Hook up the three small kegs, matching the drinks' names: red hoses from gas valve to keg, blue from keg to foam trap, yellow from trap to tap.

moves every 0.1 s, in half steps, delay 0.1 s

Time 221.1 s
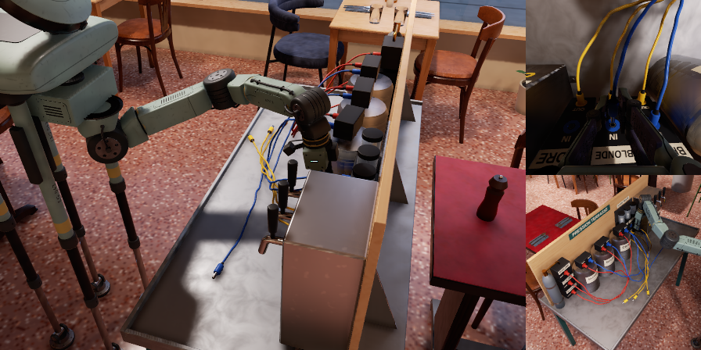C538 R535689477520598499529495596015e467653545

R515502495502498502500
R521502494
R519500493500500498500
R515500495
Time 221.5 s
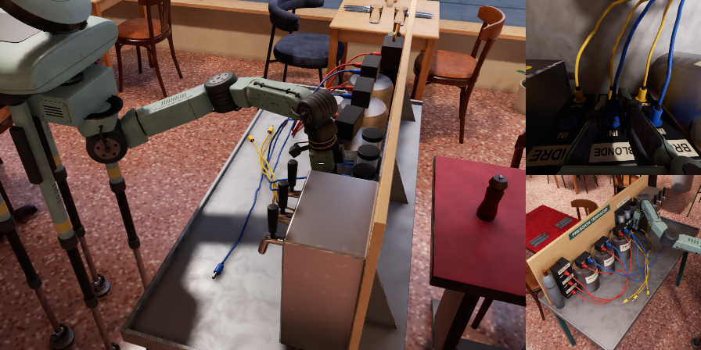C538 R538690476519598500528495596015e468653541

hold
hold
R504498499
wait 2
R510498496
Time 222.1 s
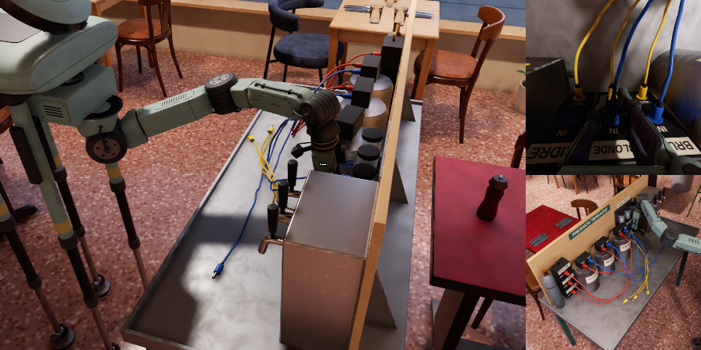C538 R539690476519598500528495596015e469654540

R513498496500500500500
R519498495500500498500
R521500494
R523500494497500494500
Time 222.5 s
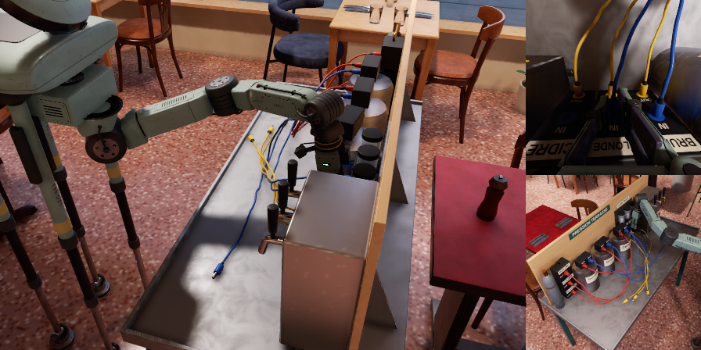C538 R541690475518598500528495596015e469654537

R525500494
R519500495
hold
R512500496499498494500
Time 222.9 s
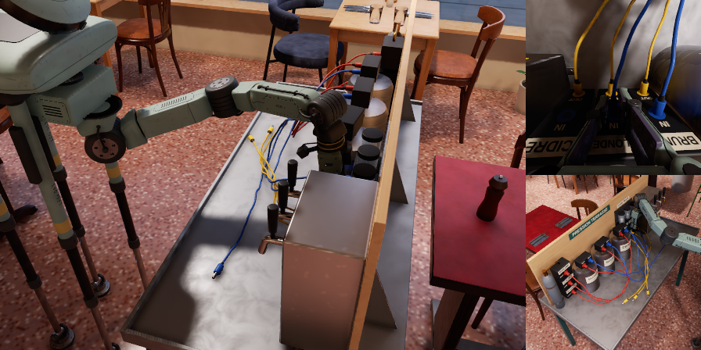C538 R542690475518598500528495596015e469654536

R506498499499500496500
R500498500500500500500
R496498501e498492502
R496498501
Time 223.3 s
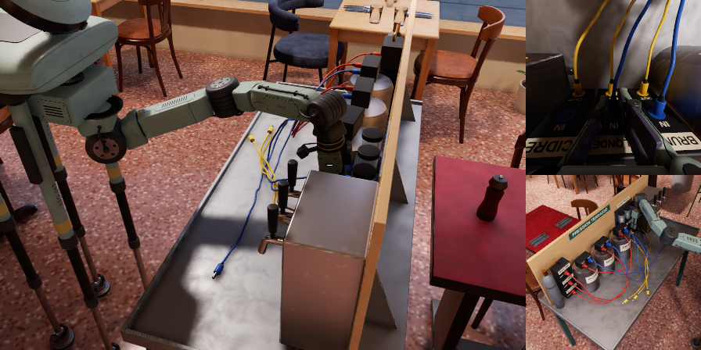C538 R542690475518598500528495596015e469654536

hold
R496498503500500502500
hold
hold
R500498500500500500500
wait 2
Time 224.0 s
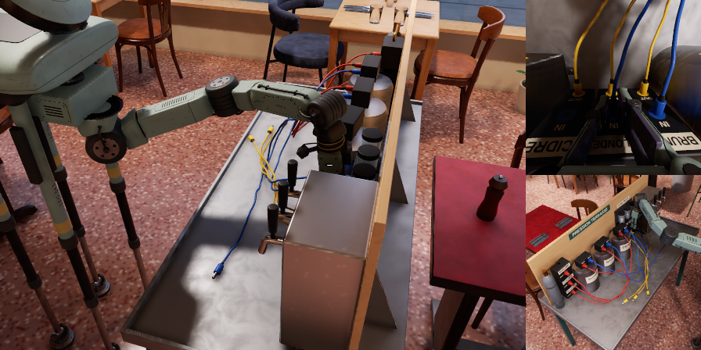C538 R542690475518598500528495596015e469653536

hold
R498498500500500500510
hold
hold
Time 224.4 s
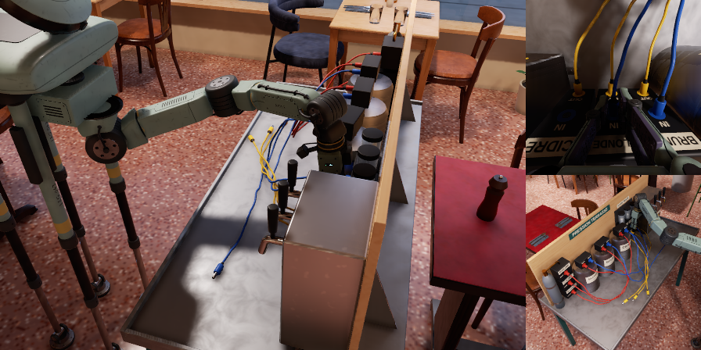C538 R542690475518598500528495596022e469653536

hold
hold
R498498500
R494494503
R486484502500502502500
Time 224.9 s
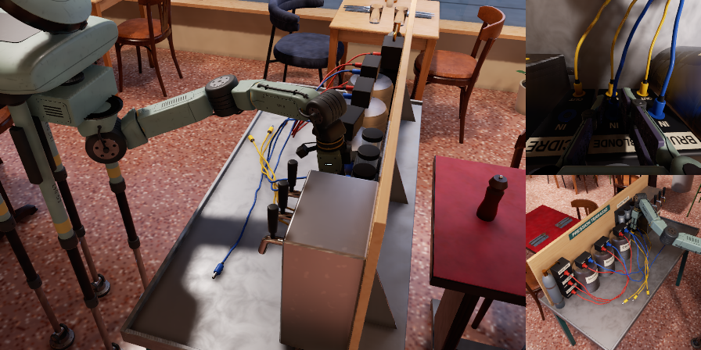C538 R542689475518598500528495596025e469653536

R476474500500506502500
R460466492502516500500
R447462485502526500500
R431472475500540500500e489486530
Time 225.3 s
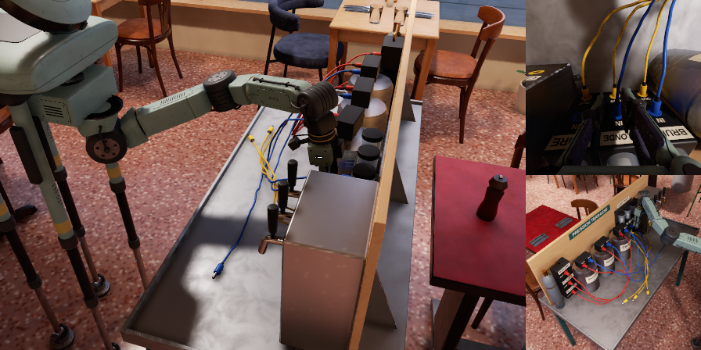C538 R535683474518598499536494593025e468651539

R419486467500552500500e489494534
R413504464500556500500e495508531
R410518460500560502500e499520529
R408530459500562502500e502526522
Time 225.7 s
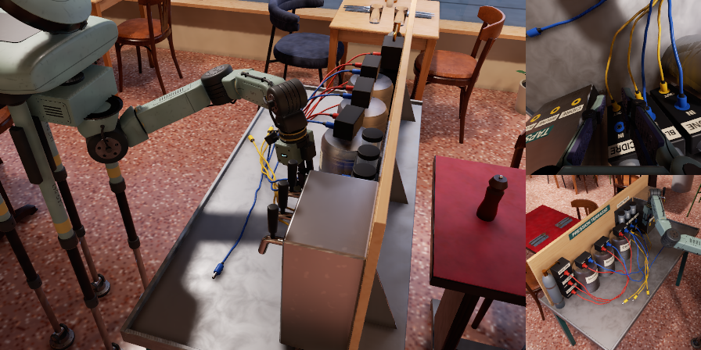C538 R517681467517598493568493573025e466650546

R410536460498562502500e505532517
R410540460498562502500e508536511
R410538460500560500500e509532503
R410542458500560500500e510532496
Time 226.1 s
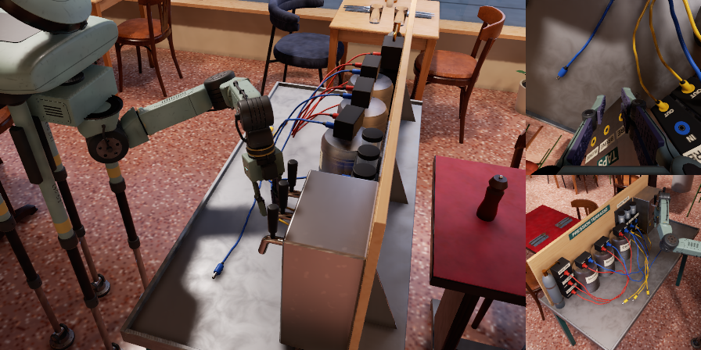C538 R495690457512598485596493529025e467658550

R408548459498562502500
R413560462498560502500
R417568463498556502500
R430562469500546502500e511540482
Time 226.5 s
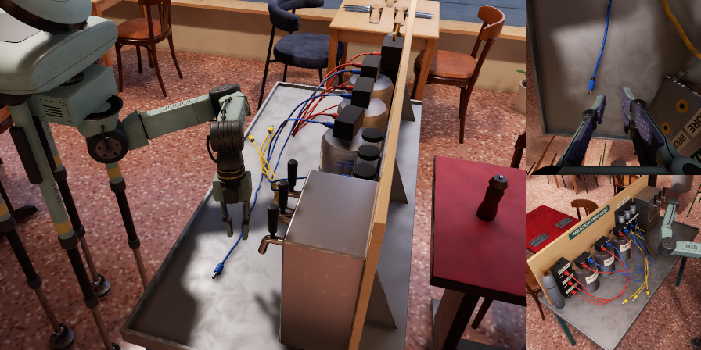C538 R478701450505598481599493489025e469665548

R443556477500538502500e508530485
R465538486500524502500
R482522491498512500500
R493508495498506500500
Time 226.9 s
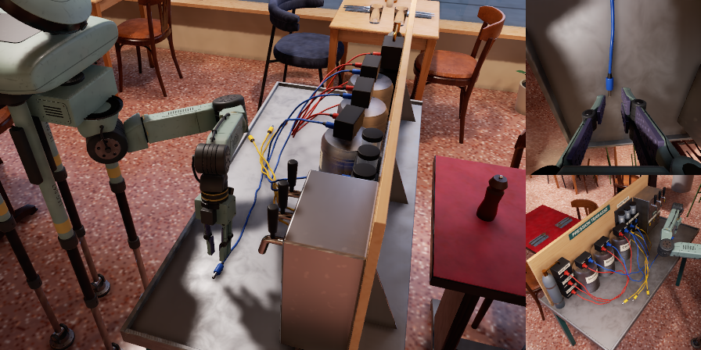C538 R467711445499598480594494465025e471672545

R498502500
hold
hold
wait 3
R501510504
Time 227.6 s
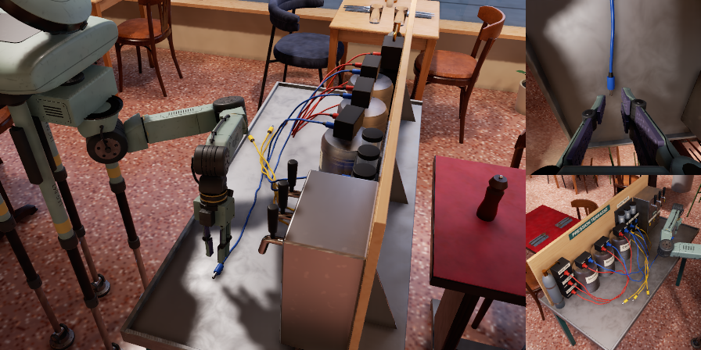C538 R466712445499598480593494464025e471673545

R504522510
R507542517
R508556521
R505556515
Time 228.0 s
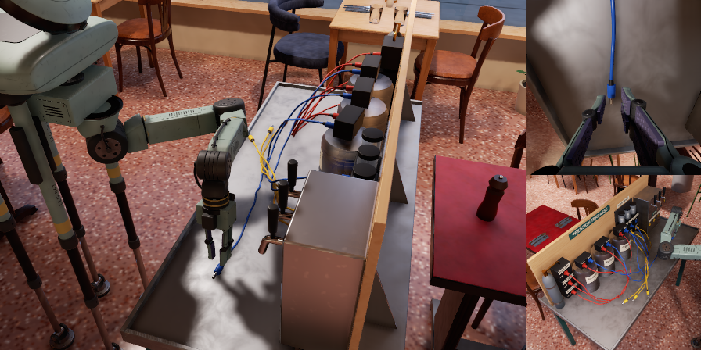C538 R468720448499598480593494464025e470679549

R501546506e500520510
R500530502
R500514500
R500506500
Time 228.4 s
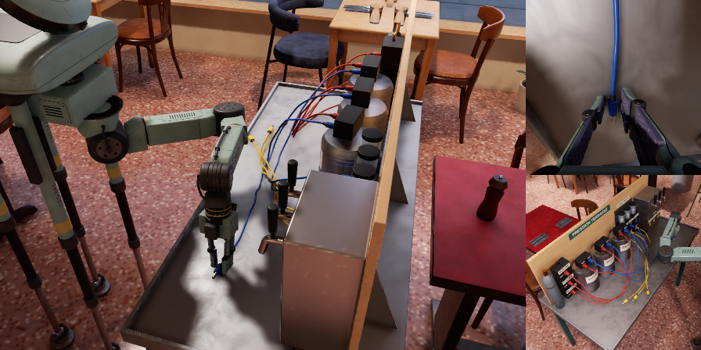C538 R468727449499598480593494464025e470682550

hold
R500502500500502500475
hold
hold
hold
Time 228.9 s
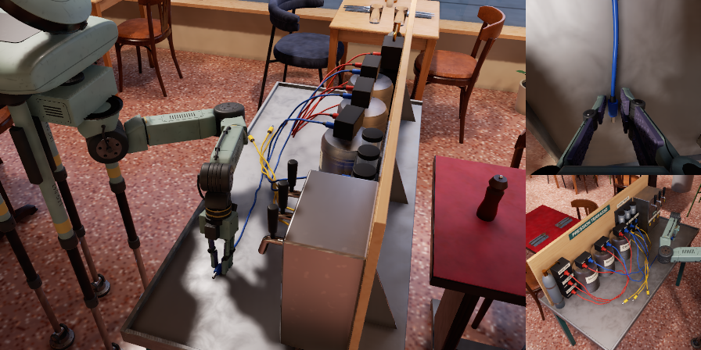C538 R468727449499598480593493463021e470682550

R498502500
hold
hold
hold
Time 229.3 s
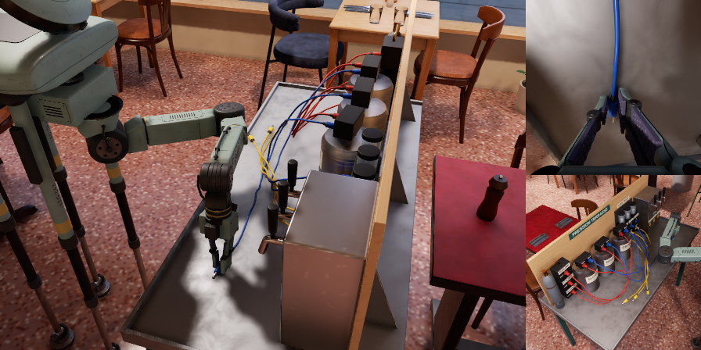C538 R468727449499598480593493463016e470682550

hold
hold
R500498500
R498492500
R498476500500496500500
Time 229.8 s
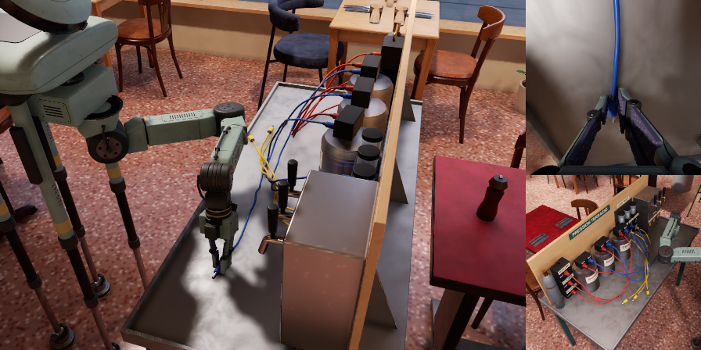C538 R468727449499598480593494463015e470682550

R499462504500492500500
R494452511500484502500
R493450517502474502500e496462511
R496454525502462502500e491458522
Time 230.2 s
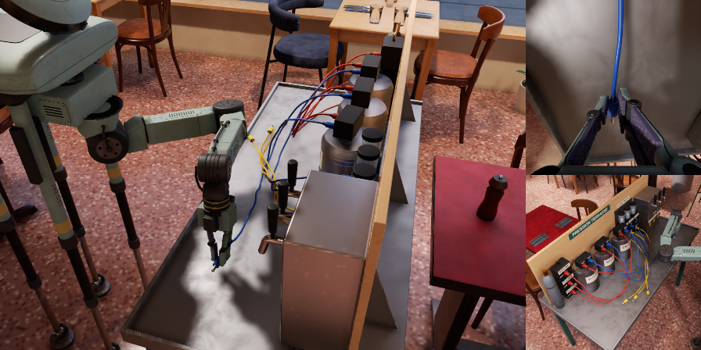C538 R467719450500598480595494469015e470678551

R503462530500452502500
R521466527500446502500
R538466522500444502500
R549468516500444502500
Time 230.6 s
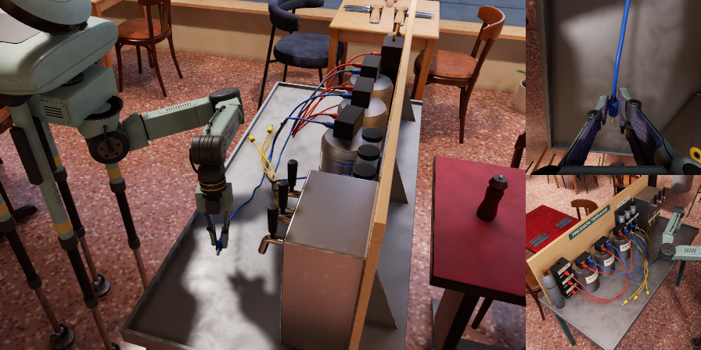C538 R468710456505598481600495504015e468671555

R559468514500444502500e493466507
R563468516498446500500
R565466515498444500500
R565468514500444500500
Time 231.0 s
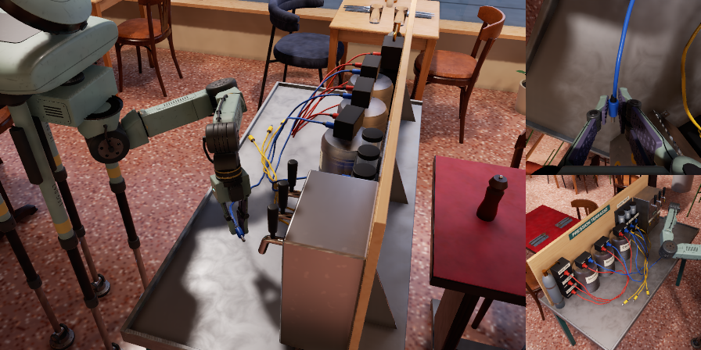C538 R481703459511598484589497545015e466664556

R569468511500444500500e496466490
R577468510498446500500e499468482
R584470504498448500500e502474475
R597472498498452498500e508478460
